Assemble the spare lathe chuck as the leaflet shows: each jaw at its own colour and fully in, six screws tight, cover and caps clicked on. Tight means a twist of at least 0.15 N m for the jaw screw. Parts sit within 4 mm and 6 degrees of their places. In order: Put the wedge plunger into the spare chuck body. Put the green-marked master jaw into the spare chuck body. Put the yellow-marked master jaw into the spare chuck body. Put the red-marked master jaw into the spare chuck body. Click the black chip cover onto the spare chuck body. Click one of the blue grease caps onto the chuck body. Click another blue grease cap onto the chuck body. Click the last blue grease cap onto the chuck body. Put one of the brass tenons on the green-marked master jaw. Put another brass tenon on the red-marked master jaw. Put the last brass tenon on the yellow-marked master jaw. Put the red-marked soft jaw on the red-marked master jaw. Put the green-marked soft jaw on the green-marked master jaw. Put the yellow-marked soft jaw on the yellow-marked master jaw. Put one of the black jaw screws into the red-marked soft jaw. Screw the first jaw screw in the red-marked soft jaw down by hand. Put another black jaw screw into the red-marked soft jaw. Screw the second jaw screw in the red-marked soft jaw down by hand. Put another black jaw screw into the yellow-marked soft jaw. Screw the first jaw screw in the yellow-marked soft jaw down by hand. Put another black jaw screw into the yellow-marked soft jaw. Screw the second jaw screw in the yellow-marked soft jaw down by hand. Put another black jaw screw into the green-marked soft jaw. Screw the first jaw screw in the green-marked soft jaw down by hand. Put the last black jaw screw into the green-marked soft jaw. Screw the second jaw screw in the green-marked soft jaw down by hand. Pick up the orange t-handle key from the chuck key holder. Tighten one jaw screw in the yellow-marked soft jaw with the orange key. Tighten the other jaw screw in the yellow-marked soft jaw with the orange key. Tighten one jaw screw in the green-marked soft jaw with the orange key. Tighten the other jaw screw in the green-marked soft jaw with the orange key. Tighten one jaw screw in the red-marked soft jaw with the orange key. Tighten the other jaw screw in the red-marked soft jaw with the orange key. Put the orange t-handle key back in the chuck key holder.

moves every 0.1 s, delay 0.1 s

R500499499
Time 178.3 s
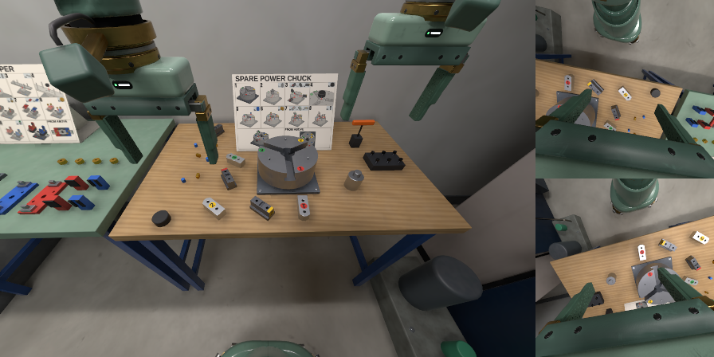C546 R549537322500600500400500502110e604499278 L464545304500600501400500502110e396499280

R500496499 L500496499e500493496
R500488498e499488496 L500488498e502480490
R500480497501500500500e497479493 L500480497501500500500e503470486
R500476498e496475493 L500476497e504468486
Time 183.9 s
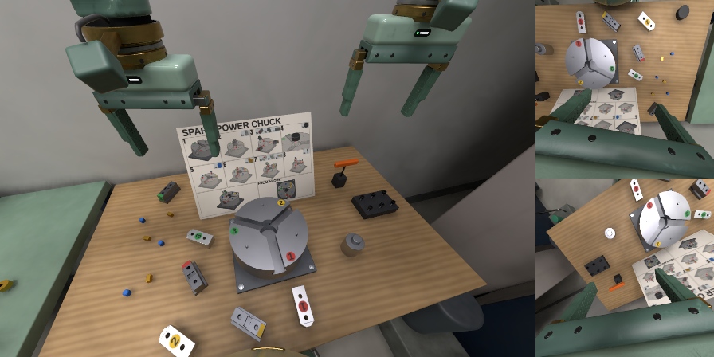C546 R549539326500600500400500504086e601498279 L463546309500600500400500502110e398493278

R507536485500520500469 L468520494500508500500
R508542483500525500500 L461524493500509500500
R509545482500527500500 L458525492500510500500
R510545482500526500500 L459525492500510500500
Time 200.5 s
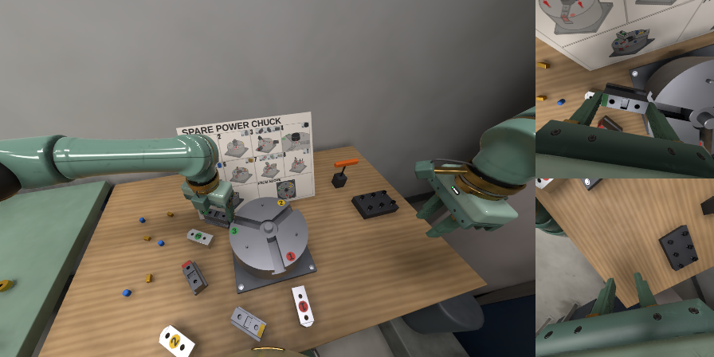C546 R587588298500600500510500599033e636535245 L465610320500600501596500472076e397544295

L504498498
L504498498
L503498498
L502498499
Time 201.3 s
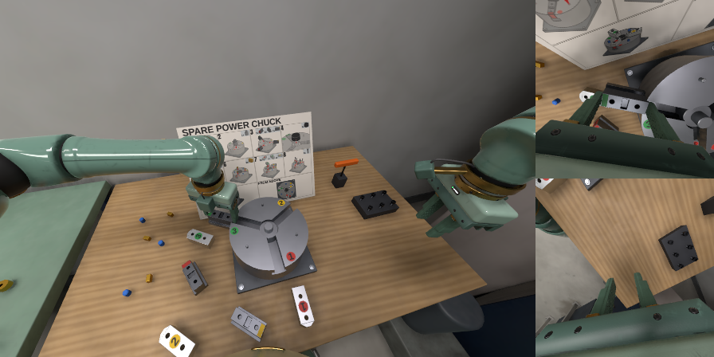C546 R587588298500600500510500599033e636535245 L468610319500600501596500472076e399544297

hold
hold
L506498498
L512498496
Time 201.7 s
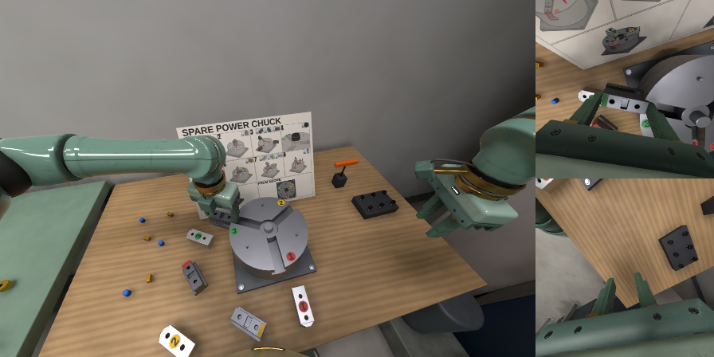C546 R587588298500600500510500599033e636535245 L468610319500600501596500472076e400544297

L517498495
L519498494
L521498493
L521498493
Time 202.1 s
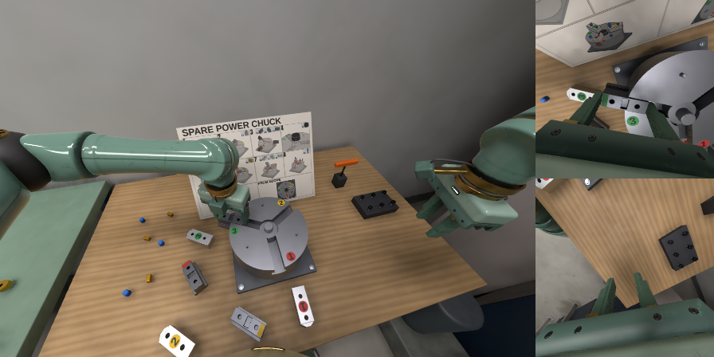C546 R587588298500600500510500599033e636535245 L476610316500600501596500472076e405544300

L519498494
L516498495
L511498496
L508498496
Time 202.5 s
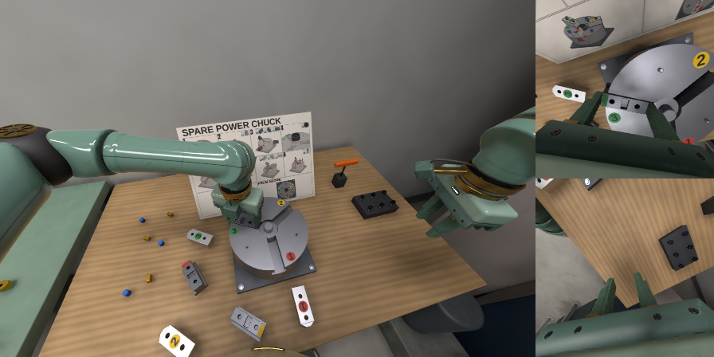C546 R587588298500600500510500599033e636535245 L484610314500600501596500472076e412544303

L504498498
hold
L500498499
hold
L500499499500500500514
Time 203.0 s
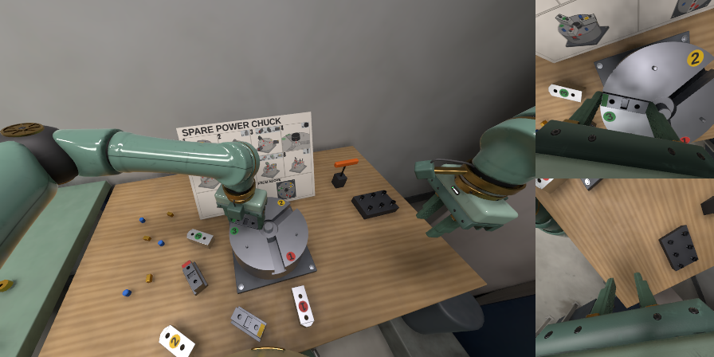C546 R587588298500600500510500599033e636535245 L485610314500600501596500472076e414544304

L500499499500500500504
hold
hold
L500498500
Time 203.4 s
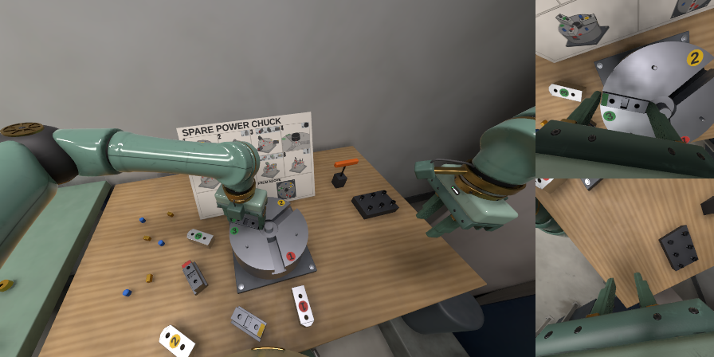C546 R587588298500600500510500599033e636535245 L485610314500600501596500472080e414543304

L499486499
L496473499500499500500
L484466496500495500500
L471467493500491500500
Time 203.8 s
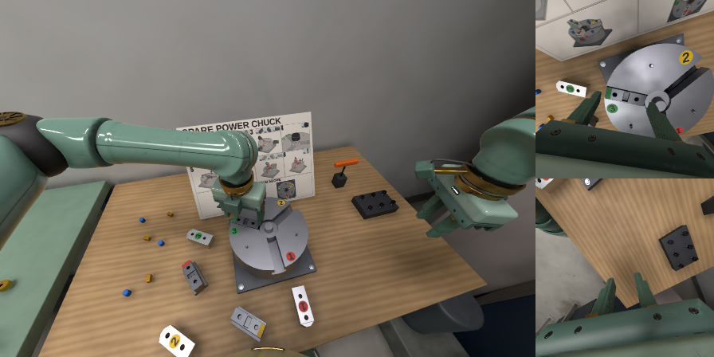C546 R587588298500600500510500599033e636535245 L484603313500600501596500473080e413539304

L459476490499487500500
L451487489499484501500
L448492488499483501500
L449493488499484500500
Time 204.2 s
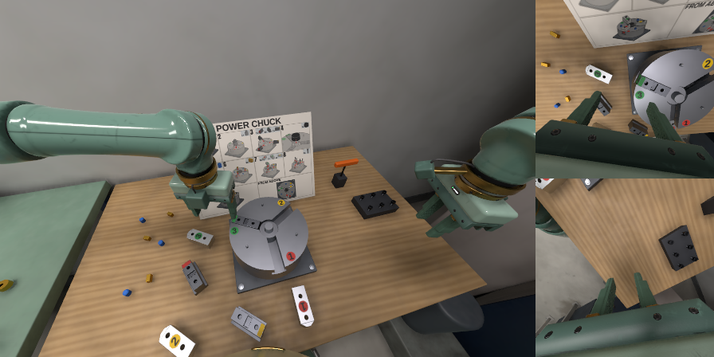C546 R587588298500600500510500599033e636535245 L466594309500600501600500493080e398531296

L449494488499484500500
L448494488500483501500
L448493488500483501500
L450493488499484501500
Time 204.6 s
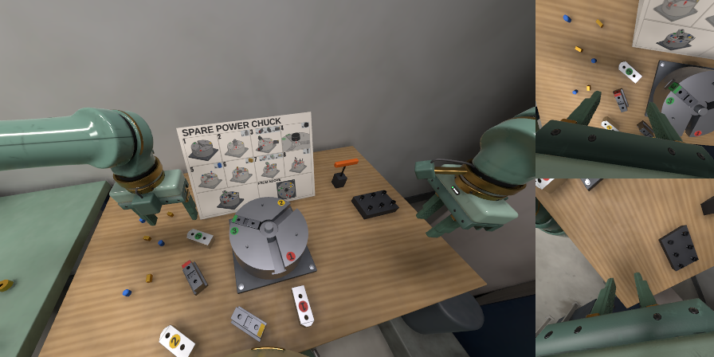C546 R587588298500600500510500599033e636535245 L444591305501600501598499518080e379531278

L458495490499487501500
L468496492499490501500
L482498496499494501500
L494500498
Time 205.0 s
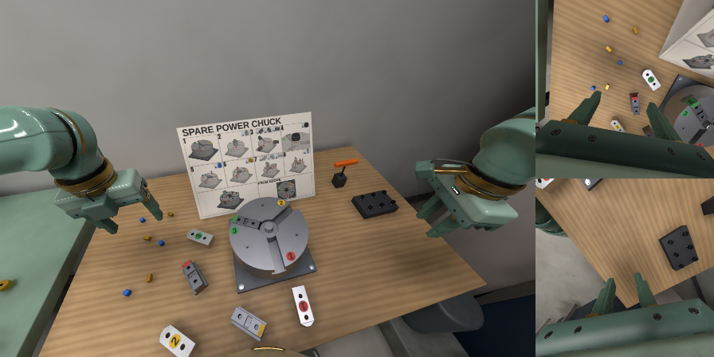C546 R587588298500600500510500599033e636535245 L428588301501600500594499535080e368533261

hold
hold
B499500501
B493497507
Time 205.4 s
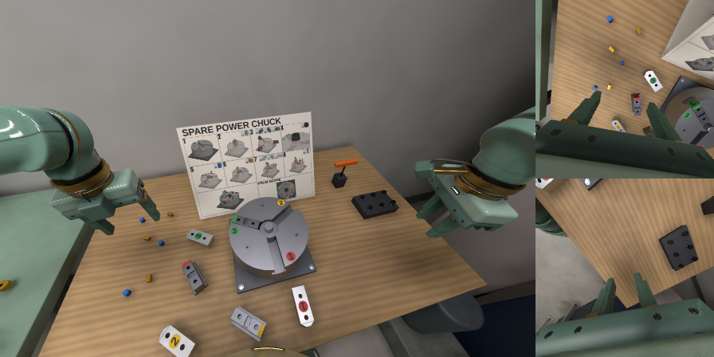C546 R587588298500600500510500599033e636535245 L427589301500600500593500536080e367533260

B483492517
L500498498 B471487529
B462483538
B456479545
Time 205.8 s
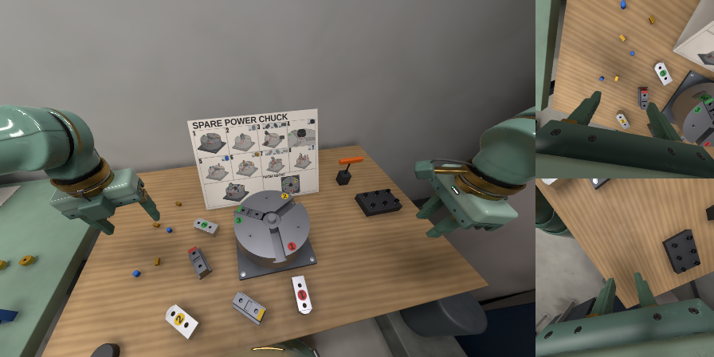C546 R587588298500600500510500599033e636535245 L427589301500600499593500536080e367533264

B454478548
B455479546
B459481542
B468485533
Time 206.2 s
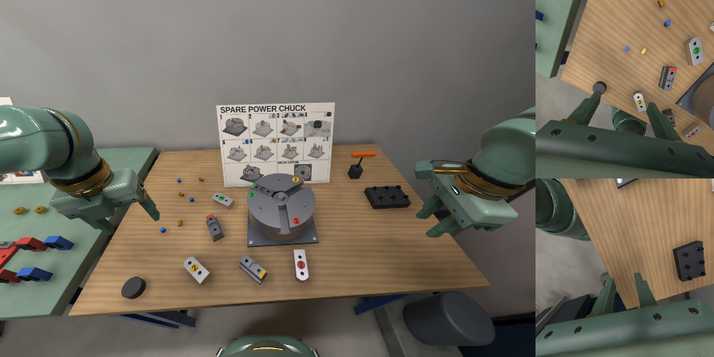C546 R587588298500600500510500599033e636535245 L427589301500600500593500536080e367533264

B479491521
B490496509
hold
hold
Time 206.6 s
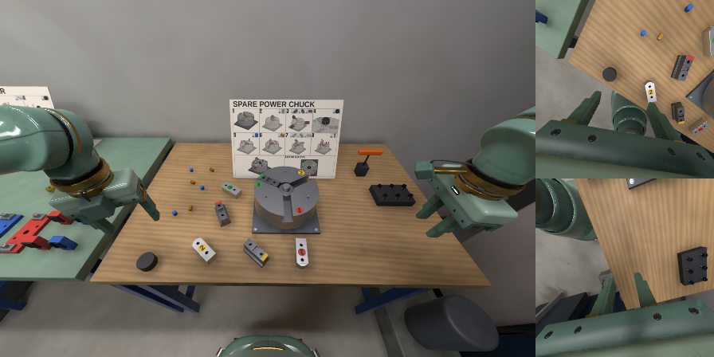C546 R587588298500600500510500599033e636535245 L427589301500600500593500536080e367533260

hold
hold
R485505500500510500540 L489500499500498500500
R469510500500520500540 L476500499500496500500
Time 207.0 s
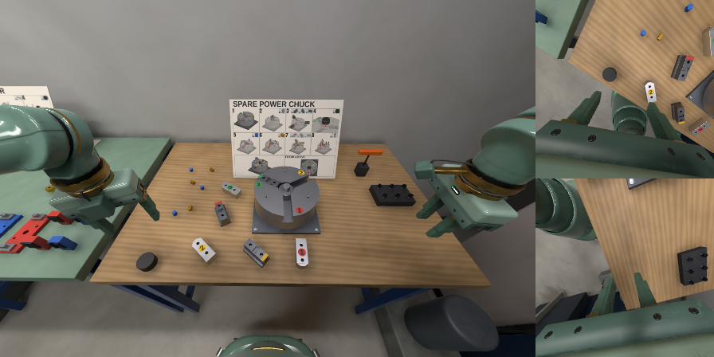C546 R586588298500600500513500599033e636535245 L426589301500600500593500536080e367533260

R457514500500528500540 L464500499500494500500
R450516500500533500518 L459500498500493500500
R447517500500535500500 L465500498500494500500
R447518500500535501500 L474500499500495500500
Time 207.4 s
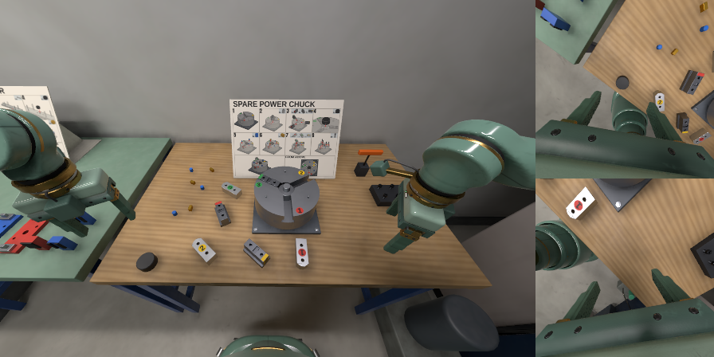C546 R567595299501600500553500585090e631534261 L411589300501600500590500544080e363536248

R447518501501535501500 L486500500
R447518501500536501500
R447518501500535501500e458518542 L500499499
R447518500500535500500
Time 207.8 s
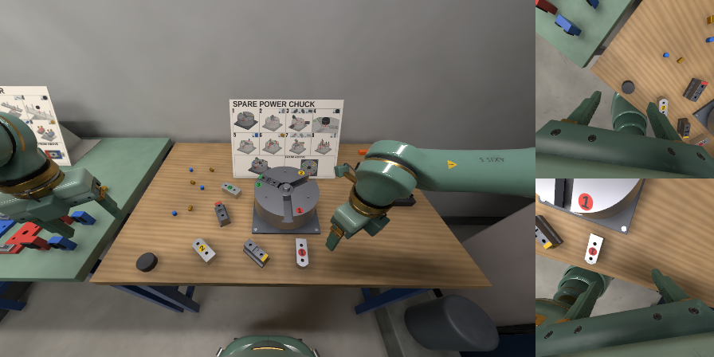C546 R544603299500600499589500546090e616540282 L406589300500600500588500547080e362538243

R447517500501535500500
R447517501501535501500
R447518501501535501500
R447518501501535501500
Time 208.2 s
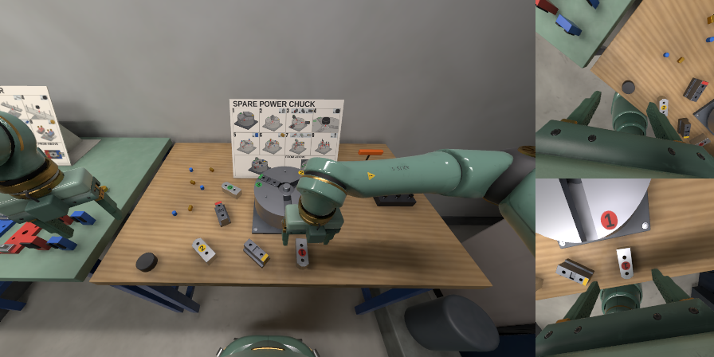C546 R524610300501600499600499501090e596549297 L406588300500600500588500547080e362538242

R447518501500535500500 L500500500
R449517501500534500500
R456514500501529501500
R467511500501522501500
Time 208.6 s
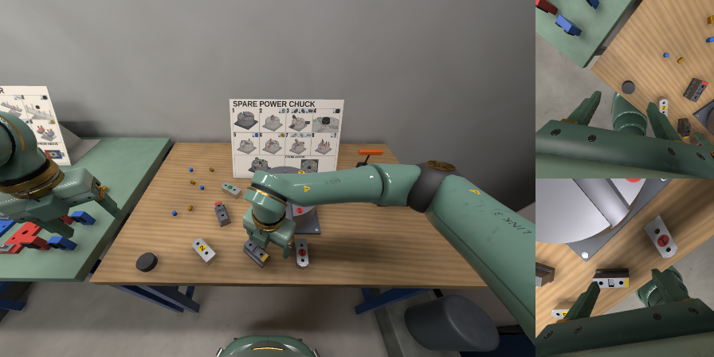C546 R499618300501600499585499447090e573561302 L406589300500600500588500547080e362538243

R482506501501513501500
R494501500
hold
hold
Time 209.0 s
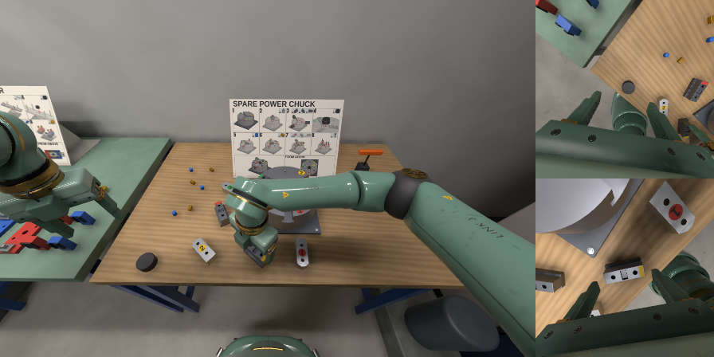C546 R492620300500600500575500434090e564565301 L406588300500600500588500547080e362538243

R501506502
R501513502
R501515501500499499500e499501499
R501512500e499498501
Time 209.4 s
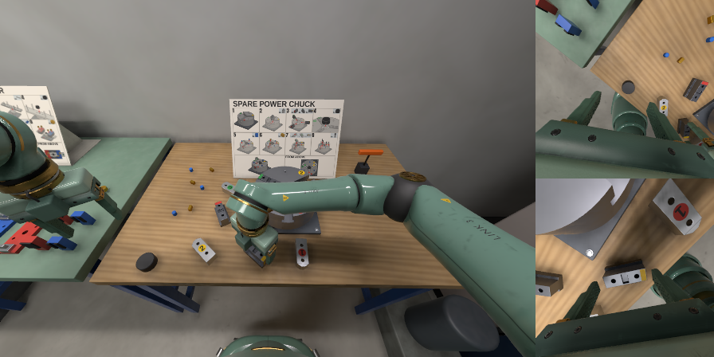C546 R492624301500600500575500434090e565567301 L406589300500600500588500547080e362538243

R500506500e500499500
Re501500500
hold
R500500499500500500474
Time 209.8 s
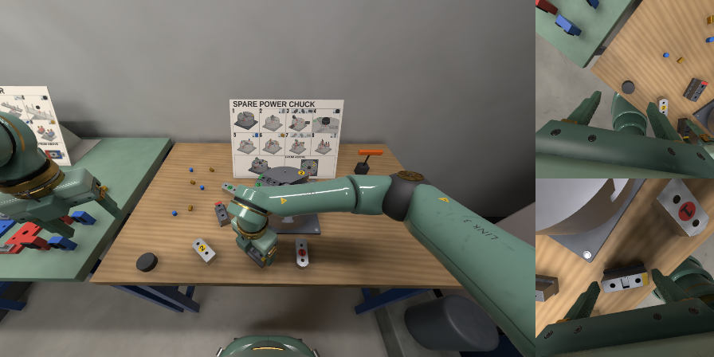C546 R492627301501600500576499435090e564566301 L406589300500600500588500547080e362538243

hold
hold
hold
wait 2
R500484500500498501500
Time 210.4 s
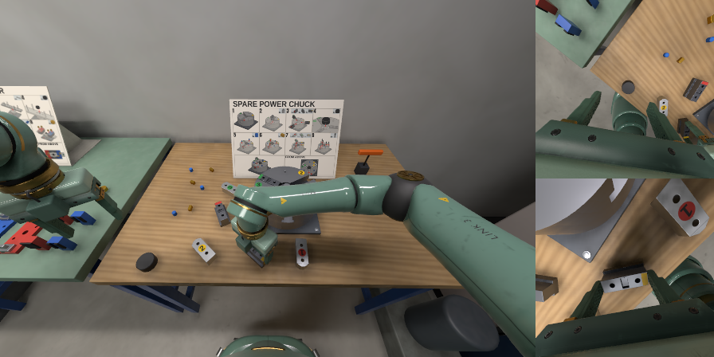C546 R492627301501600500576499435076e564566301 L406589300500600500588500547080e362538243

R500468500500495501500
R500453501501483501500
R500445500501471500500
R500442500500466500500
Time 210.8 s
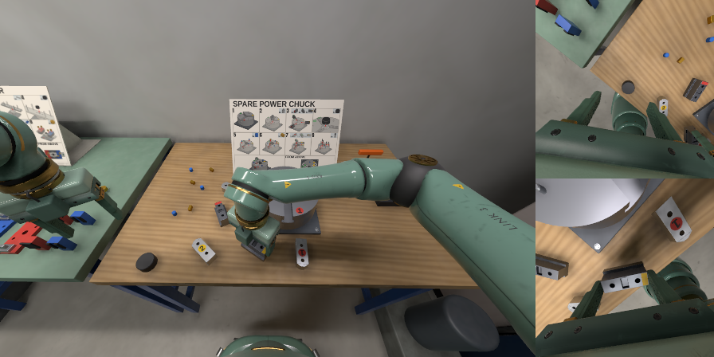C546 R492612301500600500586501449076e565559303 L406589300500600500588500547080e362538243

R500444500500466500500
R500453500500472500500
R500463500500478500500
R500478500500488501500
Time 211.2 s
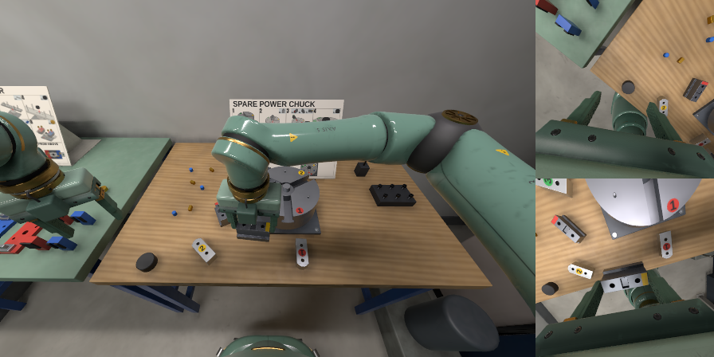C546 R492591301500600500600500493076e565540306 L406589300500600500588500547080e362538243

R500492500500496501500
hold
hold
R500497499
hold
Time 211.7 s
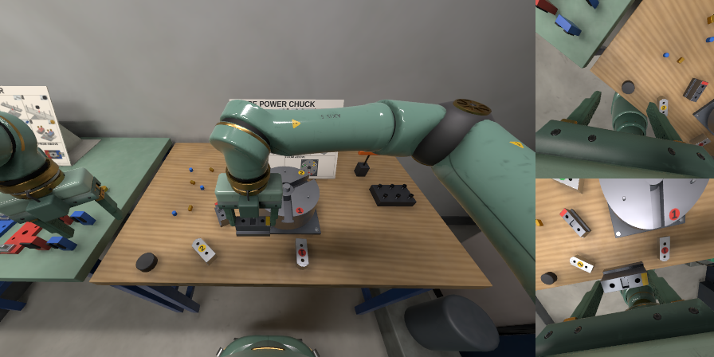C546 R492588301499600499600501500076e565536306 L406589300500600500588500547080e362538242

R500497499
R500497498
hold
hold
hold
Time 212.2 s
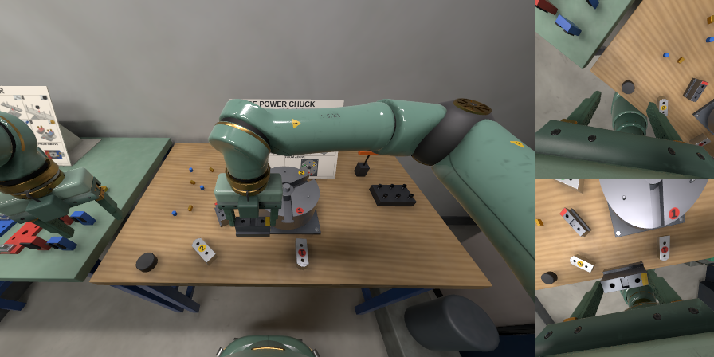C546 R492588301499600500600501500076e565536306 L406589300500600500588500547080e362538243

B501499500
B504497501
B506495501
B505496500
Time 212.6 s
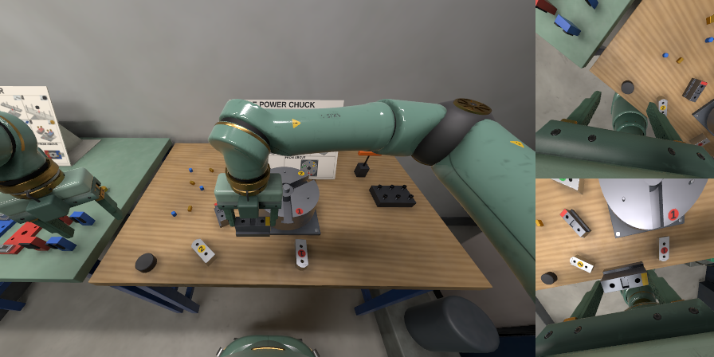C546 R492588301499600500600501500076e565536305 L406589300500600500588500547080e362538243

hold
hold
R499495498
R501482500
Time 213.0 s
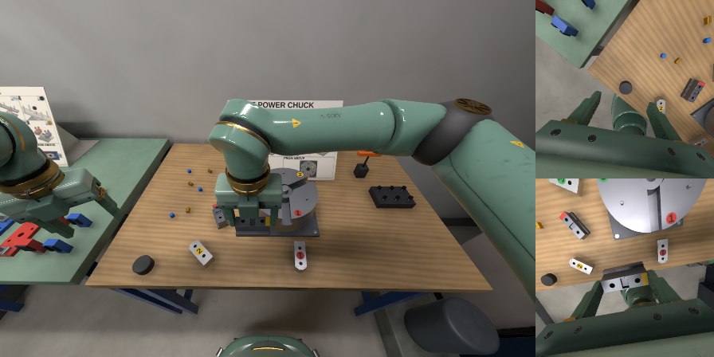C546 R492588301499600500600501500076e565536306 L406589300500600500588500547080e362538243

R504471503
R515480516500496500500
R528496530501493500500
R537506538501492500500
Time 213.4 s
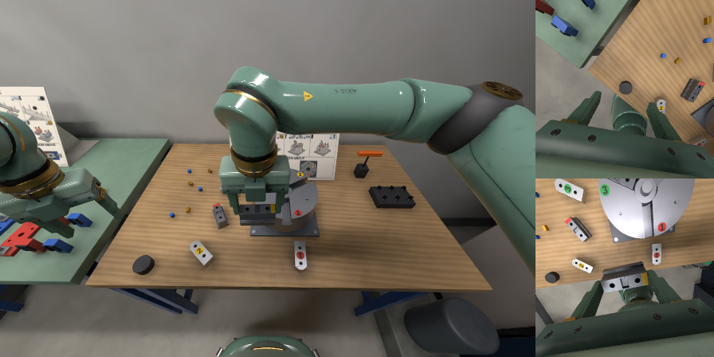C546 R497580306499600500600501504076e568531305 L406589300501600500588500547080e362538243

R538509539500491499500
R537509538500491499500
R537510538501491500500
R538510538501491500500
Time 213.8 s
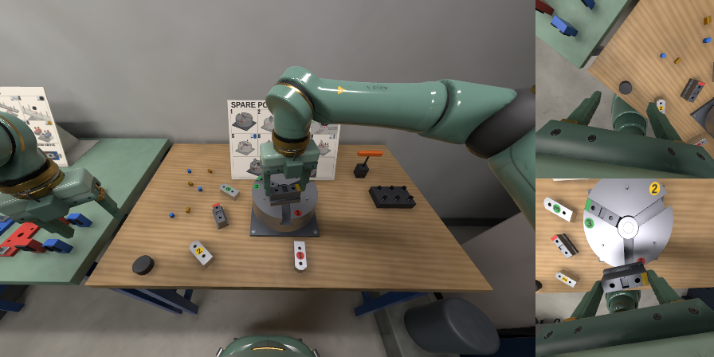C546 R513585322500600500598500518076e581531302 L406589300500600500588500547080e362538242

R539511540501491500500
R537510539501491500500
R537510539501491499500
R537509539501491499500
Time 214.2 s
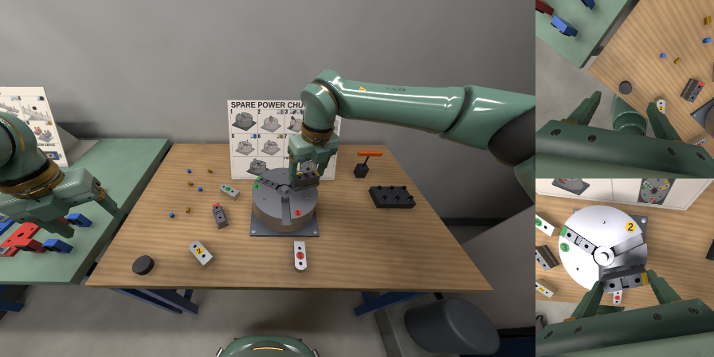C546 R529591340499600500595500531076e590532300 L406589300500600500588500547080e362538242

R536510538500491500500
R537513539500491500500
R534517536501491500500
R524527526501494499500
